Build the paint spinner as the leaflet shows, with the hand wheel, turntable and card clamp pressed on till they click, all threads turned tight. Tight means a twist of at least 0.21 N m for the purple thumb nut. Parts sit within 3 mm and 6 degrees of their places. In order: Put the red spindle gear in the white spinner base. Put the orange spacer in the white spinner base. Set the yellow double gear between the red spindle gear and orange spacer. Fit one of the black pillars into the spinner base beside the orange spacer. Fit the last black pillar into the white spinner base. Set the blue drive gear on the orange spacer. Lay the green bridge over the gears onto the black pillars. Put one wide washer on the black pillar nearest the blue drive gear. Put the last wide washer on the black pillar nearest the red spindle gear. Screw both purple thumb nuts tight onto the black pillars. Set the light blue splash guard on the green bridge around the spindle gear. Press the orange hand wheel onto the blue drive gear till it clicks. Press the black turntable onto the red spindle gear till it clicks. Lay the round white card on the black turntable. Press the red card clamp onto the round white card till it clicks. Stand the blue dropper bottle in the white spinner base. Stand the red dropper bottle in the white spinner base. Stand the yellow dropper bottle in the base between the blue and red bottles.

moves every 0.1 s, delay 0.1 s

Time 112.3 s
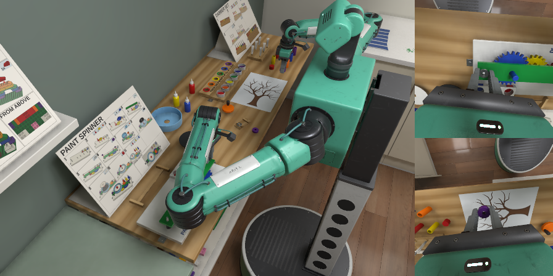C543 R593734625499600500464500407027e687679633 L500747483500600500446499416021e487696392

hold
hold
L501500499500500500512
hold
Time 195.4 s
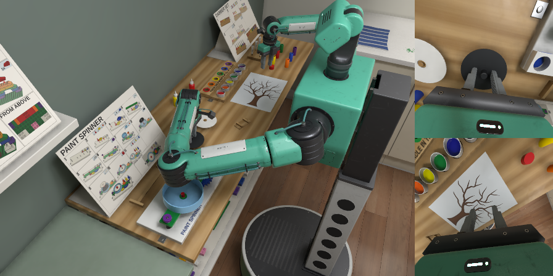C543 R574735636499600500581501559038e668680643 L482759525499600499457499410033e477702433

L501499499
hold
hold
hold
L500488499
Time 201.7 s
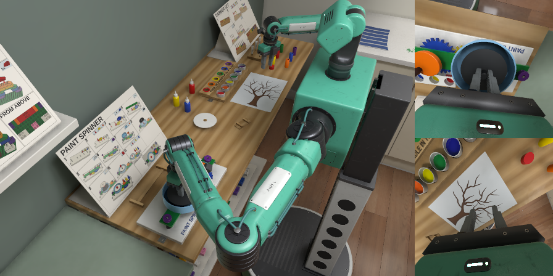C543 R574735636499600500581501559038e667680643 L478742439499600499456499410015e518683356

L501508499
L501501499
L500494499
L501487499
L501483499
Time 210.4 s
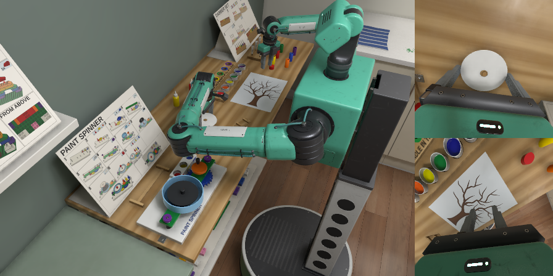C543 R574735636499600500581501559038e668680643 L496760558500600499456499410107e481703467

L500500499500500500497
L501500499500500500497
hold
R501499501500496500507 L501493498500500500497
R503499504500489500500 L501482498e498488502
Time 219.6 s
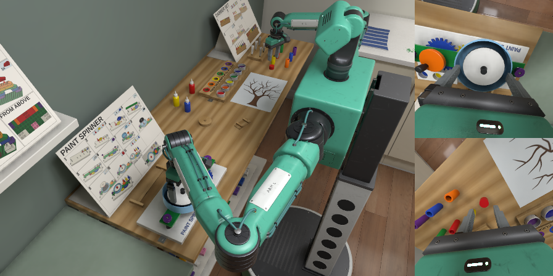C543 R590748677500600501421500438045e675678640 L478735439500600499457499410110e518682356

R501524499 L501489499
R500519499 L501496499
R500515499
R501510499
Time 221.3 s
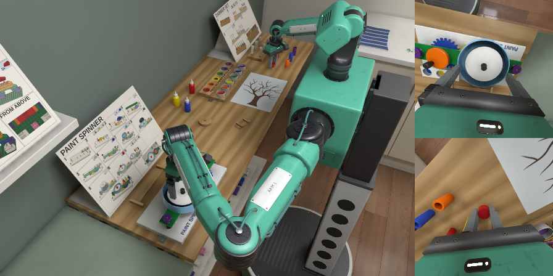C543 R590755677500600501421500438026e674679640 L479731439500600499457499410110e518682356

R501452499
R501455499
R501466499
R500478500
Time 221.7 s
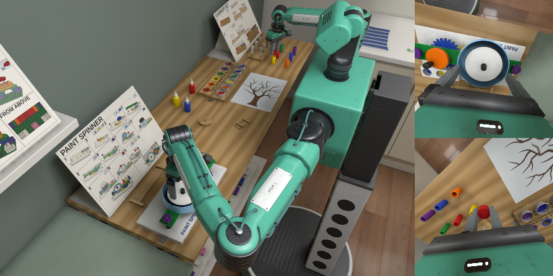C543 R590735676499600501421500438026e676677639 L479731439500600499457499410110e518682356

R500489500
hold
R501499499
hold
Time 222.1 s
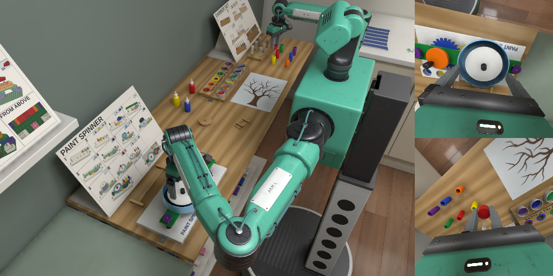C543 R590729677500600500421500438026e676677639 L479731439500600499457499410110e518682356

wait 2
B500503501
B501513505
B502526510
B503539515
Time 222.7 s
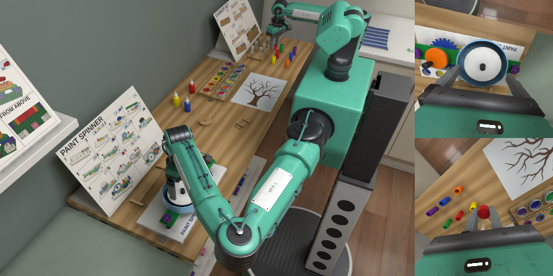C543 R588730675499600500422499438026e674677637 L478731437500600499457499410110e518682353

B503549519
B504556521
B504559522
B504558522
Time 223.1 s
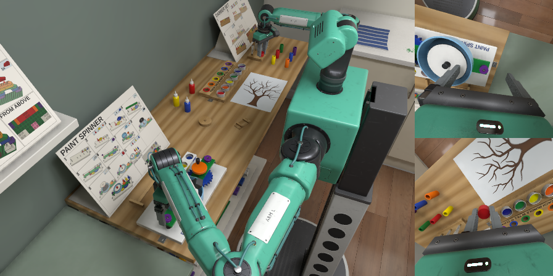C543 R567729654500600501425500433026e655677622 L470732410500600499462499407110e515682329

B503556522
B503549519
B503537514
B502525510
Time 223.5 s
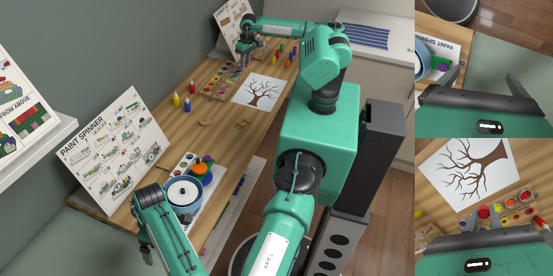C543 R544729629500600501430500429026e635677603 L464732379500600499468500405110e514682302

B501512505
hold
hold
hold
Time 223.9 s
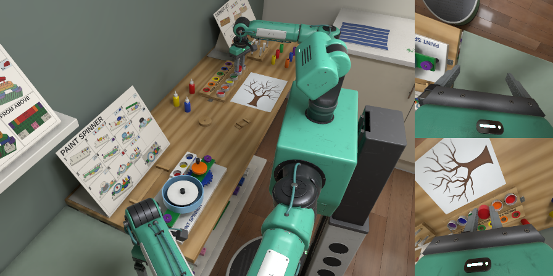C543 R539729622500600501431500428026e629677598 L462732371500600499470499405110e513682294

hold
R496496486
R493495475500499500500
R490497463500498500500
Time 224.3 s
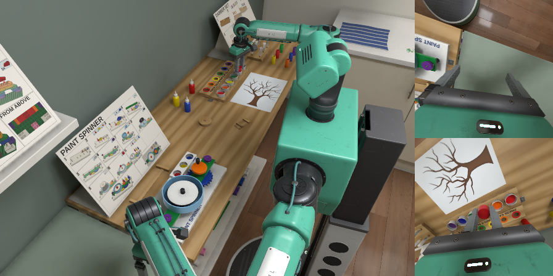C543 R538729620500600500431500428026e629677598 L463732371500600499470499405110e514682294

R486498454500498500500
R484498450500498500500
R484499448499497500500
R484500447499497500500
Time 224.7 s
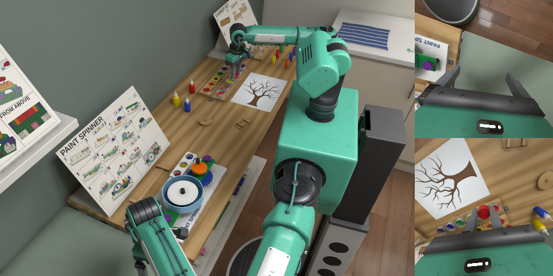C543 R532728602500600501433501426026e625678599 L463731371500600499470499405110e513682294

R484499448499498500500
R484499448499498500500
R484500448500497500500
R484500448500497500500e460510506
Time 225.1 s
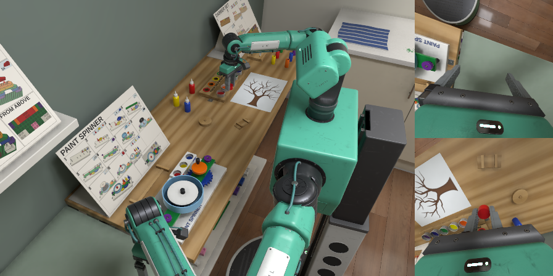C543 R524728578500600500436500423026e614682602 L463731371500600499470499405110e513682294

R484499449499498500500
R484499449499498500500
R484500448500497500500
R484499449500497500500
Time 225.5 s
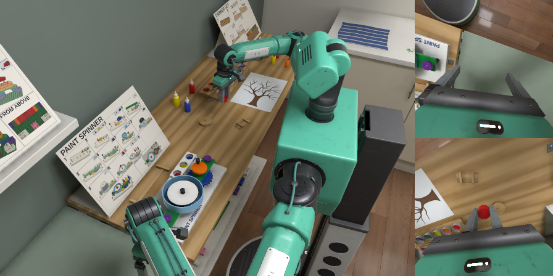C543 R517728555500600500439500421026e595687604 L463732371500600499470499405110e514682294

R483499449500498501500
R483500449500498501500e442507488
R484500448499497500500
R484499449499497500500
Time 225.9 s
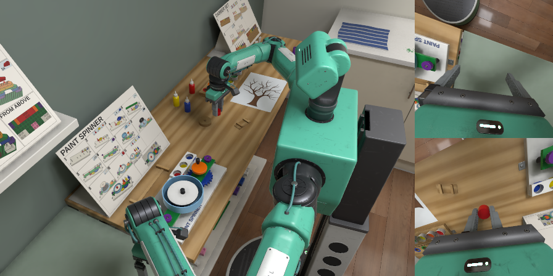C543 R509729532499600501442500419026e570692600 L462732371500600499470499405110e514682294

R484499449499498500500e445494478
R484499449500498500500e446490475
R484499449500497501500e447497469
R484500448499497501500e450492466
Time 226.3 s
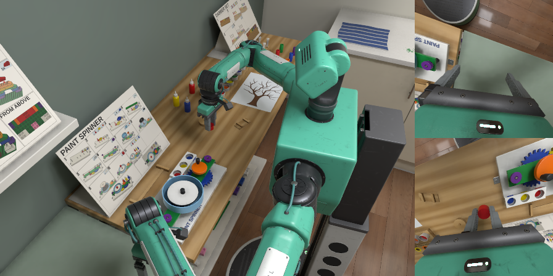C543 R501728509500600500445501416026e545691589 L462732371500600499470499405110e514682294

R484500449499498500500e454485465
R484499450500498500500e456489461
R484499450500497501500
R484499450499497501500
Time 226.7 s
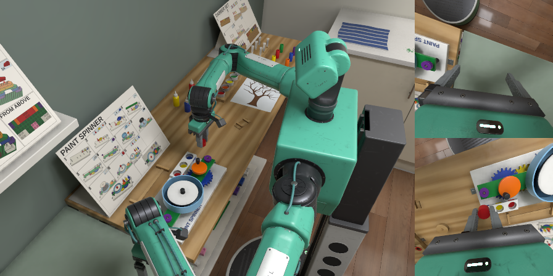C543 R494729486500600501448501414026e523686573 L462732371500600499470499405110e514681294

R484499449499498501500
R484499450499498501500
R484499450499497500500
R484500453499497500500
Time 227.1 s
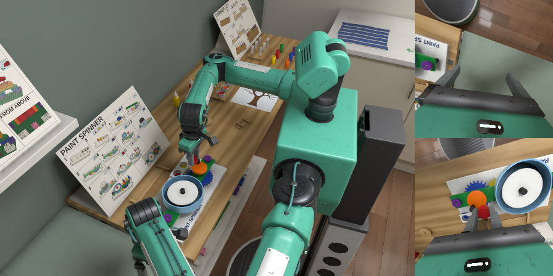C543 R486729462500600500452500413026e508686552 L462732371500600499470499405110e514682294

R486500458500498501500
R490500468500498501500
R494501478
R496501487
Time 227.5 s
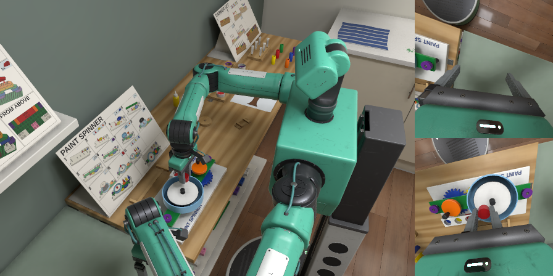C543 R480729444500600501455501411026e500685534 L462732371500600499470499405110e514682294

R498501493
R499501496
R500501498
hold
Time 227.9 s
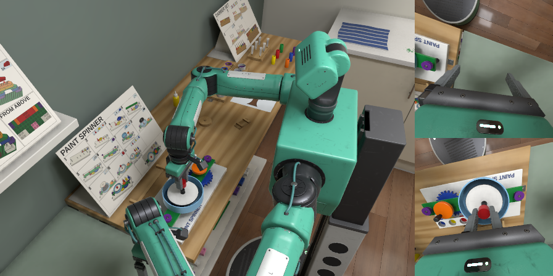C543 R478730439500600500455500411026e499685530 L462732371500600499470499405110e513682294

R502500500
hold
hold
hold
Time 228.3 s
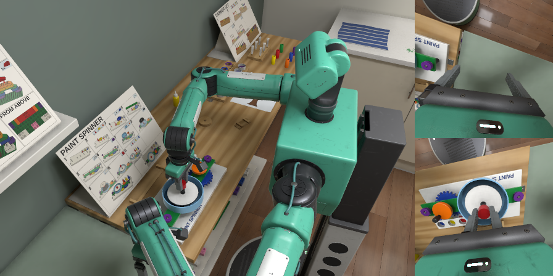C543 R478730439500600500455500411026e499686529 L462732371500600499470499405110e514682294

hold
hold
R502499503
hold
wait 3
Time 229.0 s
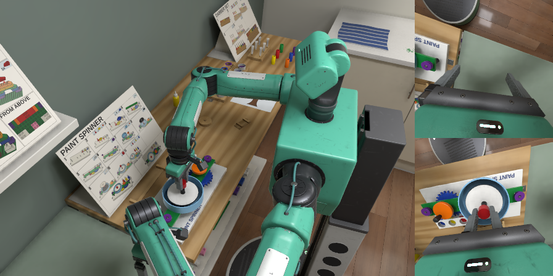C543 R478730439500600500455500411026e499686530 L462732371500600499470499405110e514682294

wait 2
R502503500
R502507499
R502508500
R501506500
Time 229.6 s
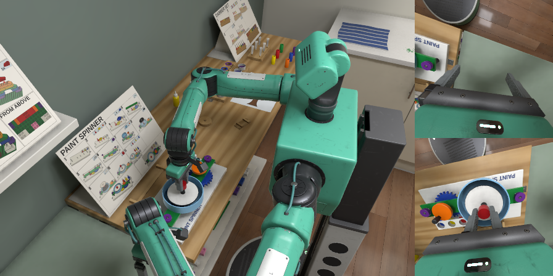C543 R479732439500600500455500411026e499687530 L462732371500600499470499405110e514682294

hold
hold
hold
R502500501
R501501502
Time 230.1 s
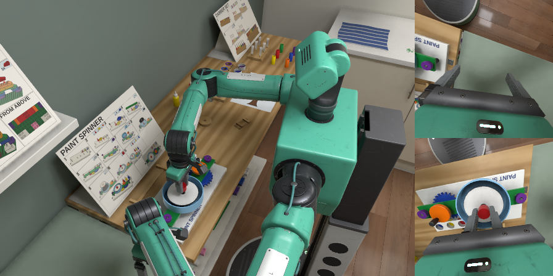C543 R478734439500600500455500411026e499687530 L462732371500600499470499405110e514682294

R500503503
R500504502
R501504501
R502504500
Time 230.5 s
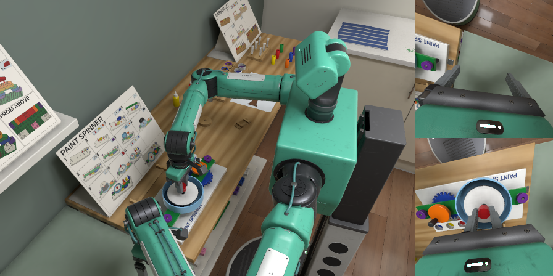C543 R478735439500600500455500411026e499688530 L462732371500600499470499405110e514682294

hold
hold
hold
R501504501
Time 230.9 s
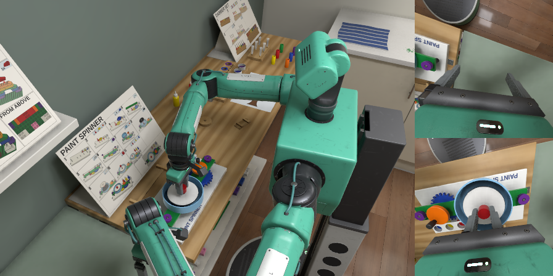C543 R478737439500600500455500411026e499689530 L462732371500600499470499405110e514682294

R501510500
R501511500
R502510501
R502510501
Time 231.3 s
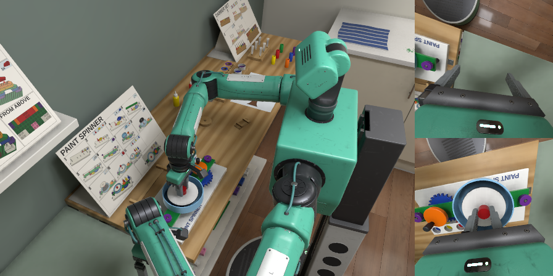C543 R478739439500600500455500411026e499690530 L463731371500600499470499405110e514681294

hold
hold
hold
R501504501500500500500
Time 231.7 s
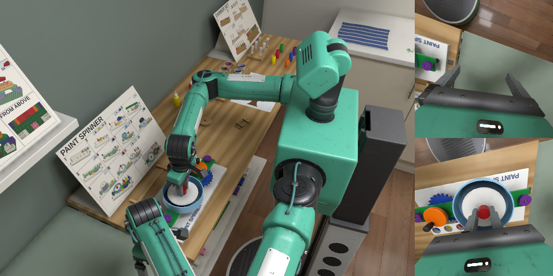C543 R478739439499600500455500411026e499690530 L463732371500600499470499405110e513681295

R501498500
R501491500
R502485500
R502484500
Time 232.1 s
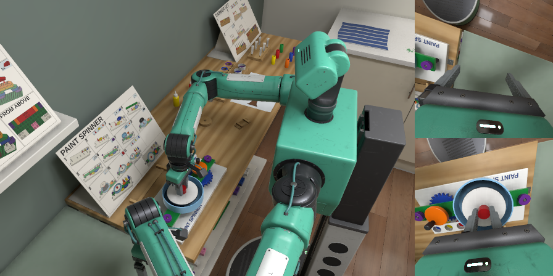C543 R478737439500600500455500411026e499689530 L462732371501600499470499405110e513682295

R502487501
R502492501
hold
hold
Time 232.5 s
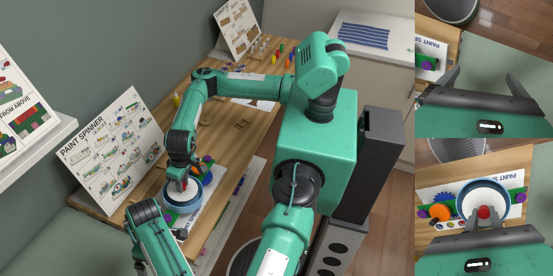C543 R478734439500600500455500411026e499687530 L462732371501600499470499405110e514682294

hold
R501501500
R501508500
R501513501
R501512501
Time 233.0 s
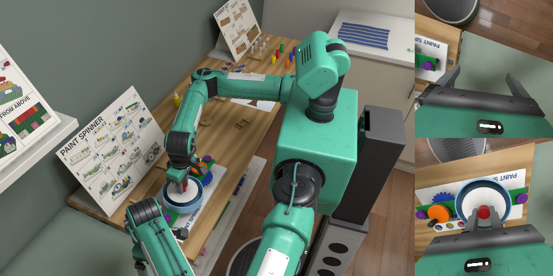C543 R478736439499600500455500411026e499688530 L463731371500600499470499405110e514681294

R502507501
hold
hold
hold
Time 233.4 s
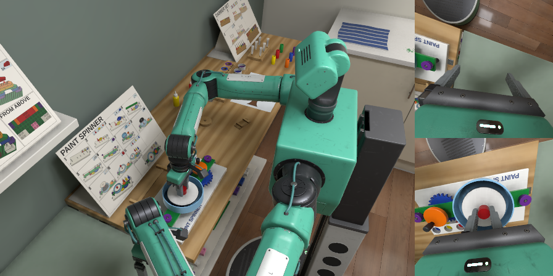C543 R478739439499600500455500411026e499690530 L462732371500600499470499405110e514681294

R501499500500500500510
hold
hold
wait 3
R502488502
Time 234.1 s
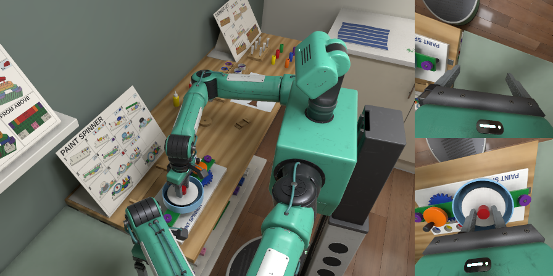C543 R478739439499600500455500411036e499690530 L462732371500600499470499405110e514682294

R502477505
R501478521
R500484540500500500510
R501491550
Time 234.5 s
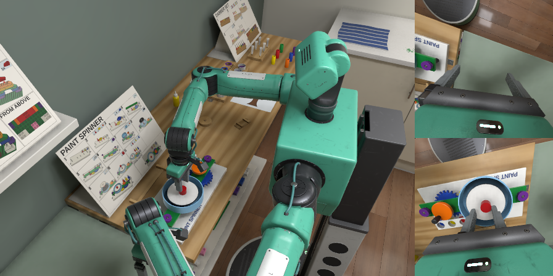C543 R478732443499600500455500411036e500686534 L462732371500600499470499405110e514681294

R501496553
R501498553
R501499552
R501500552
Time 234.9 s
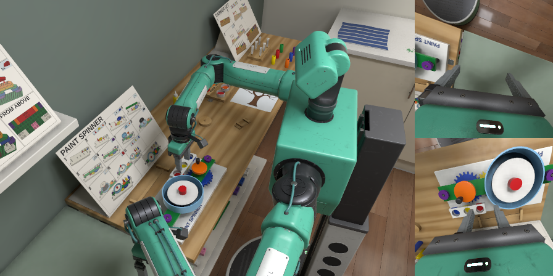C543 R478730466499600500455499411046e509685553 L462732371500600499470499405110e514682294

R501500552
R500499553
R500499553
R501499552
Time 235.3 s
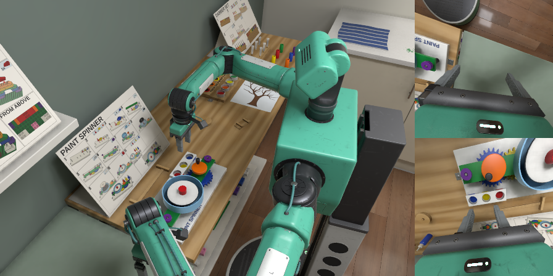C543 R477730489499600500455499411046e522685571 L462732371500600499470499405110e514681294

R501499552500500500500
R500499552
R500499553
R500499553
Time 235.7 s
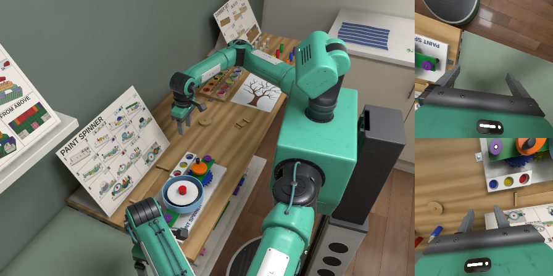C543 R477730512499600499455499411046e536686584 L462732371500600499470499405110e514681294

R500499553
R500499553
R500500553
R500500552
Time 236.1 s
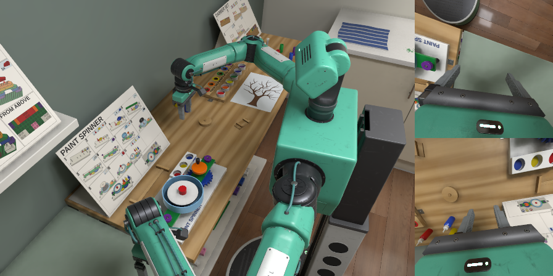C543 R476730536499600500455499411046e550686593 L462732371500600499470499405110e514681294

R500499552
R500499552
R501500552
R501501547
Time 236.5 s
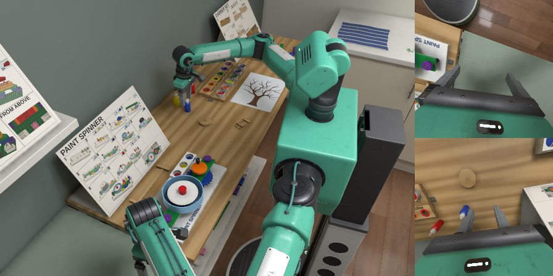C543 R476730560499600500455499411046e561685598 L462732371500600499470499405110e514681294

R500502540
R500504530 L501499500
R500505520
R500505512e500499500
